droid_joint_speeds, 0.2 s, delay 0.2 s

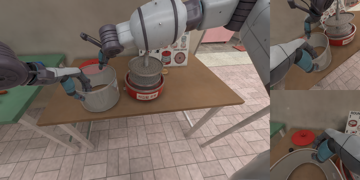R joints -36 141 68 115 52 -63 125, 804 -37 160, 21 41 -89, 89 -45 0, 18, tips 22 40 152, 34 80 154, 9 77 153. L joints 93 49 -47 133 64 -84 48, 603 73 160, -8 -15 -98, -89 45 1, 23, tips 21 -37 153, 34 -80 154, 9 -80 155. Torso joints 279. Base. Camera 253 -30 488, 64 -26 -73, -37 -93 0

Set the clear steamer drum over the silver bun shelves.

[0.00, 0.00, 0.00, 0.00, 0.00, 0.00, 0.00, 0.81, 0.000, 0.000, 0.000, -0.001, -0.010, 0.002, 0.000, 0.000, 0.000, 0.00, 0.00, 0.00, 0.00, 0.00, 0.00, 0.00, 0.81, 0.000, 0.000, 0.000, 0.000, 0.000, 0.000, 0.000, 0.000, 0.000, 0.000, 0.000, 0.000, 0.00]
